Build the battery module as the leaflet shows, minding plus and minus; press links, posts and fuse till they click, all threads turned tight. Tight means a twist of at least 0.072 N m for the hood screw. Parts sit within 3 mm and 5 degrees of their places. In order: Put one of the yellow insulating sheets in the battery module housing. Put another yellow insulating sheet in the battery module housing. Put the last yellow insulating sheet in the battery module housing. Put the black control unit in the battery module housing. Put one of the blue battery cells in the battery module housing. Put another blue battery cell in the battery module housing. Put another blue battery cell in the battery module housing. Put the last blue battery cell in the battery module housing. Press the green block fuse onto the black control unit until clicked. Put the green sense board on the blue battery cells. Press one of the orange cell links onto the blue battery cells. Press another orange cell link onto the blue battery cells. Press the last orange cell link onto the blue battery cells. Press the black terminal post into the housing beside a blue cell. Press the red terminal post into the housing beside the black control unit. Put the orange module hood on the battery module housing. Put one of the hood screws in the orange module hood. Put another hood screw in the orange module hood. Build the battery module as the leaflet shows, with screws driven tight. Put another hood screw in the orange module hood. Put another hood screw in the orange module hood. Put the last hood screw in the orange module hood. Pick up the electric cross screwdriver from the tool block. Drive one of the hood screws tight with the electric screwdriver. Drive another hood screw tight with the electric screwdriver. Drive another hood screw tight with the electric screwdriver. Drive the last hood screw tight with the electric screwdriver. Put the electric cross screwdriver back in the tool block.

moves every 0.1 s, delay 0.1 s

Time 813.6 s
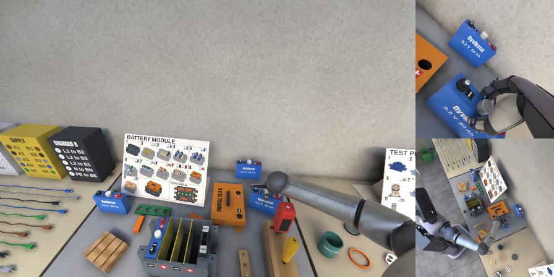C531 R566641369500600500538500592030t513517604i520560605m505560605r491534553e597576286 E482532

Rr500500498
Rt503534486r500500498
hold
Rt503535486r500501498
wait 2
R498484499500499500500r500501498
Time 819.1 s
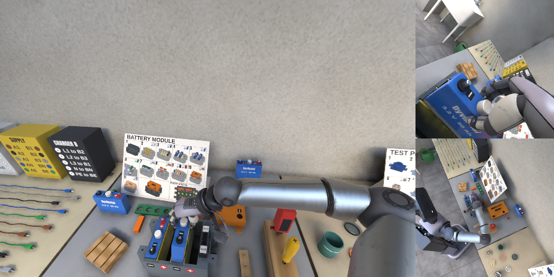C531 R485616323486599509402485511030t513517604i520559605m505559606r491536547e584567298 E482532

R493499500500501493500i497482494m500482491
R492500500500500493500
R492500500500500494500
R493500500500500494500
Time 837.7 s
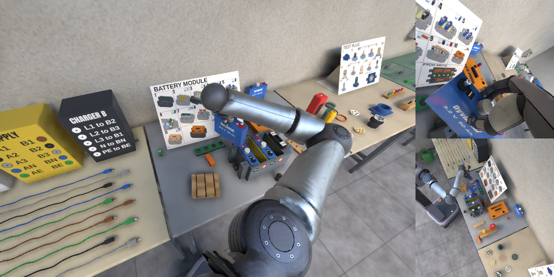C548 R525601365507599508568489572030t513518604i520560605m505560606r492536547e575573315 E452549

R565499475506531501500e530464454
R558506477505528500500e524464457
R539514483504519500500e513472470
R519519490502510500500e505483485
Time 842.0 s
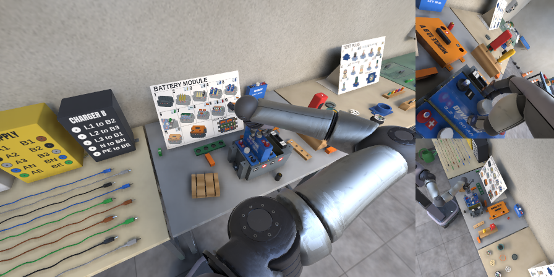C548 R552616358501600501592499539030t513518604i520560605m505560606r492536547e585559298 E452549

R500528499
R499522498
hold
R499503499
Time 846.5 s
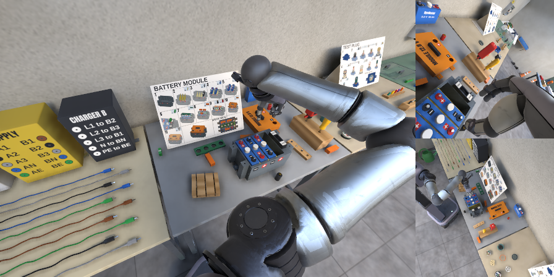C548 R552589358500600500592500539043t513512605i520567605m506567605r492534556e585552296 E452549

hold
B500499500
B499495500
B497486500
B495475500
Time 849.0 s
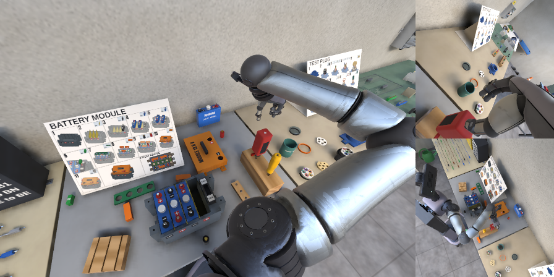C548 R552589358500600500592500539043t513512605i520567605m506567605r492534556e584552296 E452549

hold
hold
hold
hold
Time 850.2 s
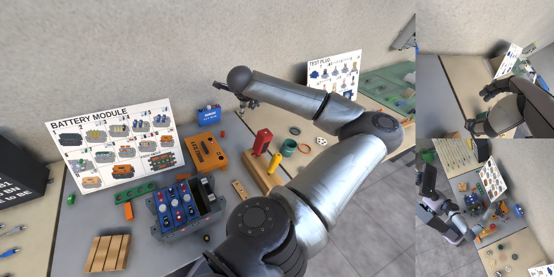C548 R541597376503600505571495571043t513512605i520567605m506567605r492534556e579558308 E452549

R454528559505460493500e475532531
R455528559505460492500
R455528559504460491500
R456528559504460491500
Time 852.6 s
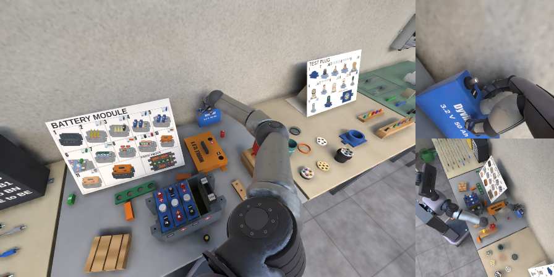C548 R505636426512596525460482590043t513512605i520567605m506568605r492534556e548586331 E452549

Rt500505500i500495500m500496501
hold
R499501500i500495500m500496500
Rt500499500i500495500m500495500
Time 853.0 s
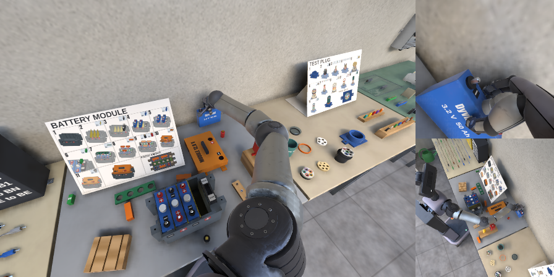C548 R505637425512596524460483590038t513514605i520564605m506566605r492534556e548586331 E452549

Ri500495500m500495500
Ri500498500m500495500
Rt500501500m500499500
Rt501514498i500494499m500495498r500500499
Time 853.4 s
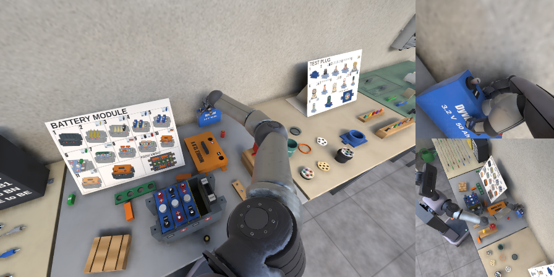C548 R505637425512596523460483590035t513513605i520561605m506561605r492534556e548586331 E452549

Rt502527493i499487497m499489496r500500497
Rt503535487i498482494m499484493
hold
Rt504534487i498481494m499482493r500500498
Rr500500498
Rr500500498
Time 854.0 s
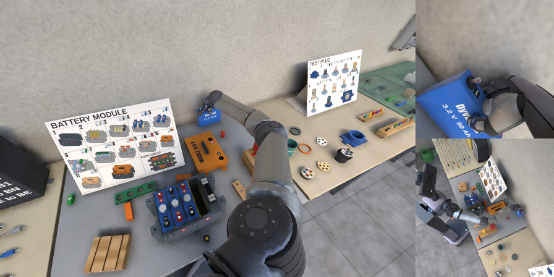C548 R505637425513596523460484590030t512517604i520560605m505560605r492534552e548586331 E452549

hold
Rr500500498
R500497499
R500491499
R500483499r500501498
R500471499
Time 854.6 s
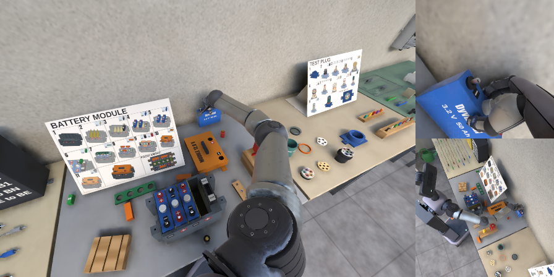C548 R505637425513597523460484590030t513516604i520559605m505560605r492534549e548586331 E452549

R499460498
R499456496
R499461496t501535486m500484494r500501499
R500473497
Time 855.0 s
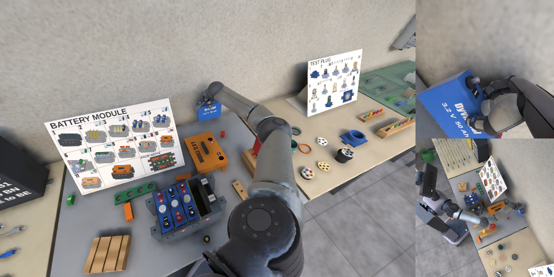C548 R505626425513596523460483590030t514516605i520559605m504559605r492535548e549583330 E452549

hold
hold
hold
hold
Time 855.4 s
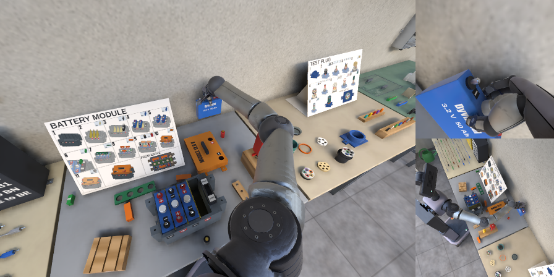C548 R505622425512596523460484590030t513516605i520559605m505559605r492536547e550581330 E452549

hold
R500494496
hold
R500494496
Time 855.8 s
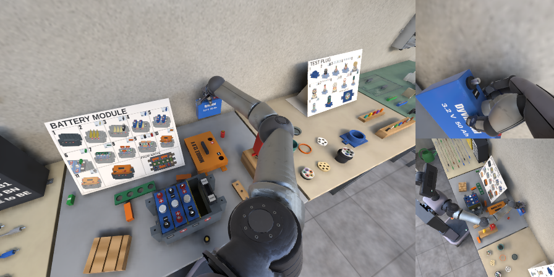C548 R505622425512596523460483590030t513516605i520559605m505559605r492536547e550581330 E452549

hold
hold
R501484488
R502473477
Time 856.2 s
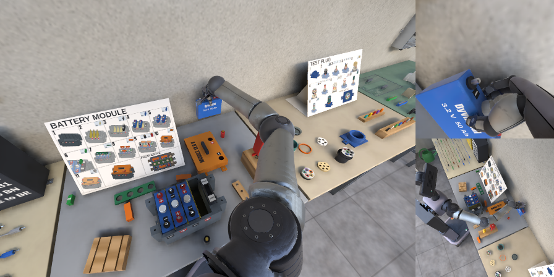C548 R505622424512596523460483590030t513516605i520559605m505559605r492536547e550581330 E452549

R505468455
R507470435
R509476420
R509478415e549470462
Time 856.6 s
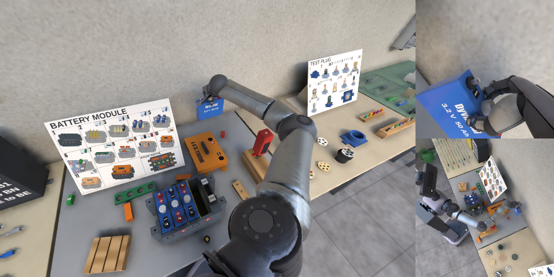C548 R506614410512596524460483590030t513516605i520559605m505559605r492536547e561576325 E452549

R508479416t501535486e543469461
R507480421
R506483435
R505487452
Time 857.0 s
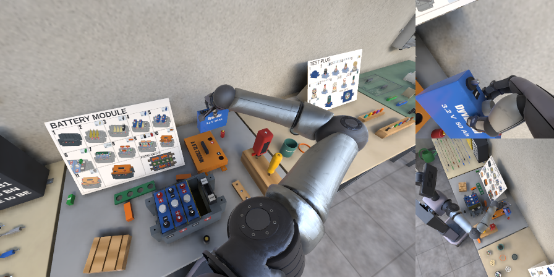C548 R509607384512596524460482590030t512516605i520559605m505559605r492536547e576566313 E452549

R503491473
R501495487
hold
hold
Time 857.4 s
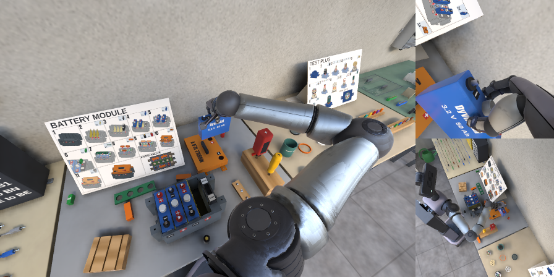C548 R510606375512596524460483590030t512516604i520559605m505559605r492536547e580562307 E452549

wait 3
R499496499
hold
R499496499
R499496499
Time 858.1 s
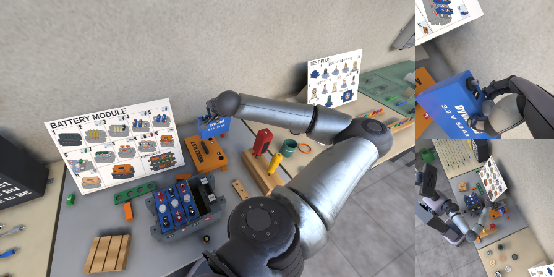C548 R510606375512596524460483590030t512516604i520559605m505559605r492536547e580562307 E452549

hold
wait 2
B500501500
B501505500
B503514500
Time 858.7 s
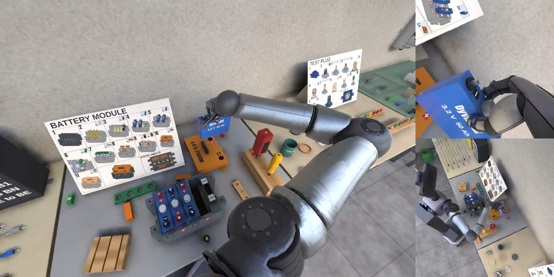C548 R510606375512596524460483590030t512516604i520559605m505559605r492536547e580562307 E452549

B505525500
B507536500
B509545500
B511553500
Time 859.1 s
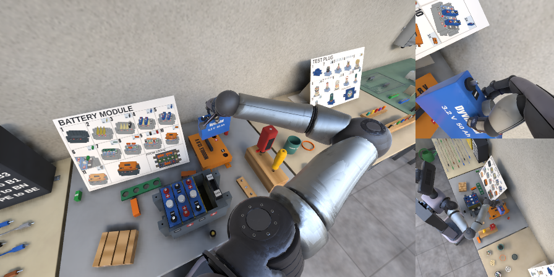C548 R509606375512596523460483590030t512516604i520559605m505559605r492536547e579562306 E452548

Rt504535486 B512560500
B513564500
B513567500
B513569499
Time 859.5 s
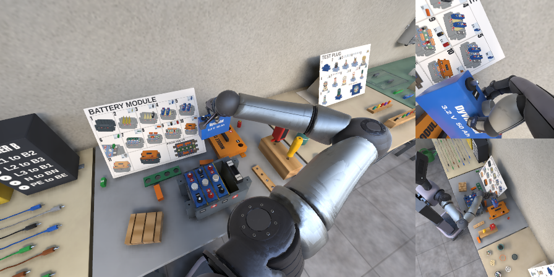C548 R509606375512596524460483590030t512516604i520559605m505559605r492536547e577562305 E452549

B514570499
B514568500
B513564500
B511558500
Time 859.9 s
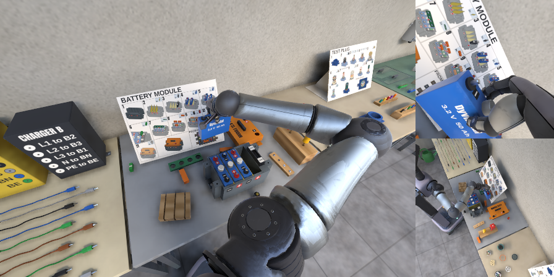C548 R510606375512596524460483590030t512516605i520559605m505559605r492536547e580562307 E452549

B510552500
B509544500
B507535500
B505525500
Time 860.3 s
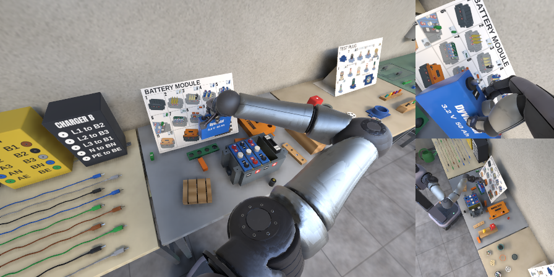C548 R510606376512596524460483590030t513516605i520559605m505559605r492536547e581562308 E452549

B503515500
hold
hold
hold
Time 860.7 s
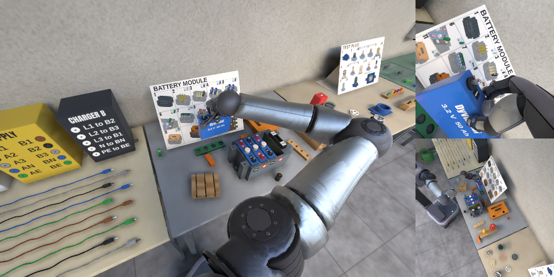C548 R510606376512596524460483590030t513516605i520559605m505559605r492536547e581562308 E452549

hold
hold
hold
hold
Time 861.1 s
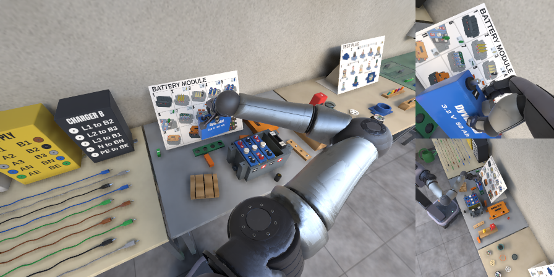C548 R510606375512596524460483590030t513516605i520559605m505559605r492536547e580562307 E452549

hold
R504483497500503501500
R511472496499508502500
R528469494498520505500
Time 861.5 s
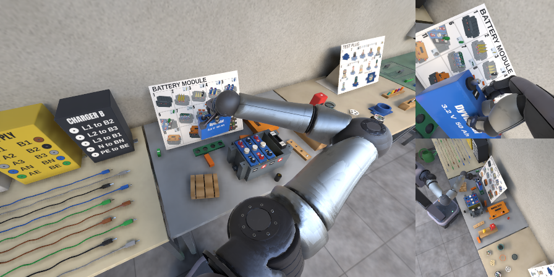C548 R510605375512597523461483590030t513516605i520559605m505559605r492536547e580562307 E452549

R544476492496531507500
R557485491494539508500
R561490491494543508500e511490478
R562492491493544506500e509488480
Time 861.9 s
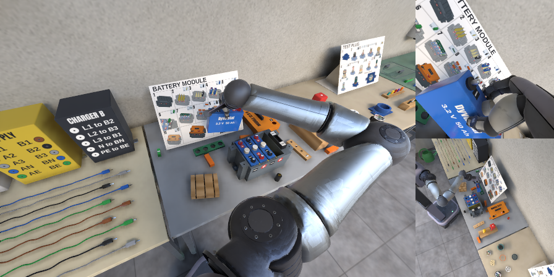C548 R522598373511598516490485598030t513516605i520559605m505559605r492536547e584561301 E452549

R562493491493545505500e506489484
R562493491493544503500e504492488
R562493491493545502500
R562494491493545500500
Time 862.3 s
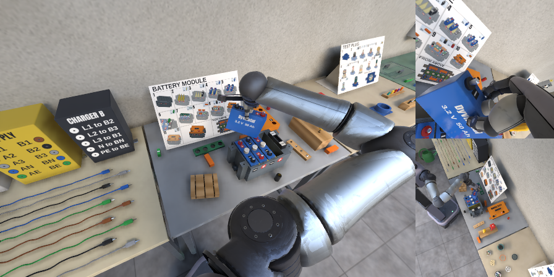C548 R543596370509600503541494591030t512516605i520559605m505559605r492536547e586557295 E452549

R561496491492544499500
R555509492493540498500
R547522493494534498500
R531531495495523498500
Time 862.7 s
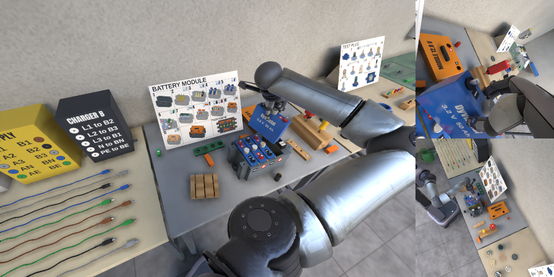C548 R564597367506599491580500560030t512516604i520559605m505559605r492536547e586556294 E452549

R516530497497512498500
R504520498
R500508498500501499500
hold
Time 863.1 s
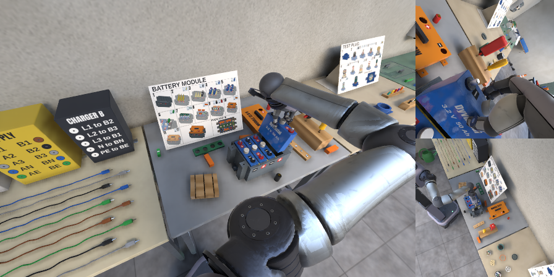C548 R572606366506599485591501542030t513516604i520559605m505559605r492536547e585556296 E452549

hold
hold
hold
R498496499
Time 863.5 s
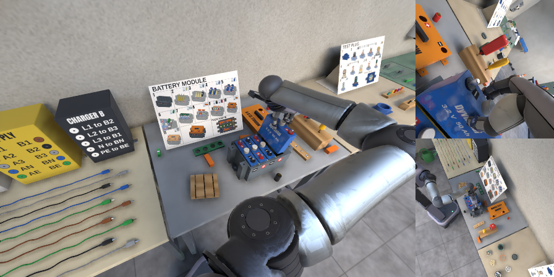C548 R573608366506599485591500542030t513516604i520559605m505559605r492536547e586556296 E452549

hold
R497496499
Rt504535487i497481494m500483493
hold
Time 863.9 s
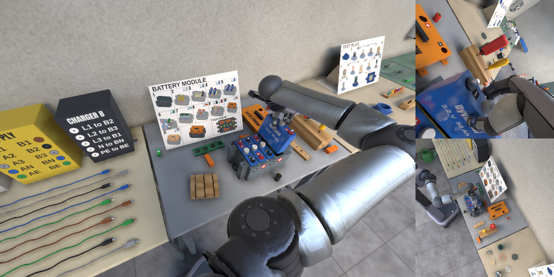C548 R572608366506599485591500542030t513516604i520559605m505559605r492536547e586556296 E452549

hold
hold
R499497499501502501500
R499499498501503501500
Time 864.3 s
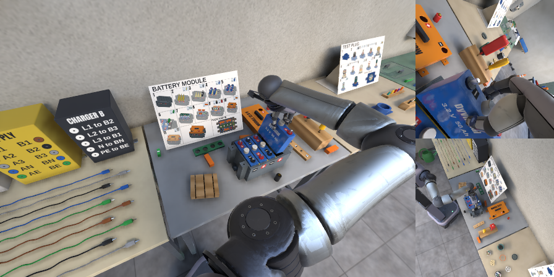C548 R572608366506599485591500542030t514516605i519559605m506559605r492536547e586557296 E452549

R499501498
R499502498
R499502499
R499501498
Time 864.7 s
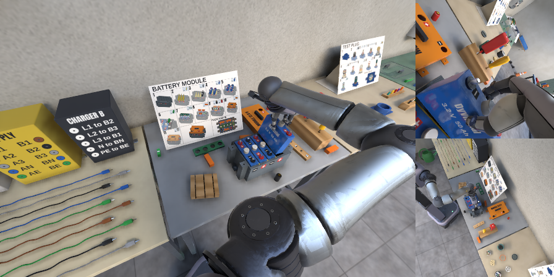C548 R572609366505599486592501540030t514516605i519559605m506559605r492536547e586557296 E452549

R500500497499500500500
R500499496
R499499498497500499500
R498499501495500498500t501535486m499484493
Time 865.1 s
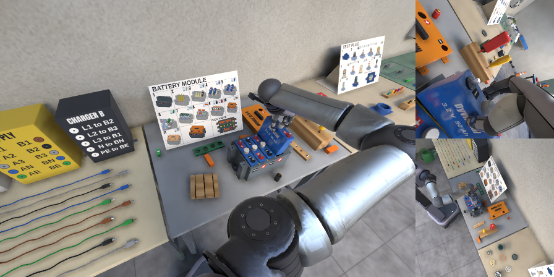C548 R573611365505599485592501539030t514516605i519559605m506559605r492536547e586557296 E452549

R498499503495500498500
R499498504496500498500
R498498502499500497500
R496498499501500495500
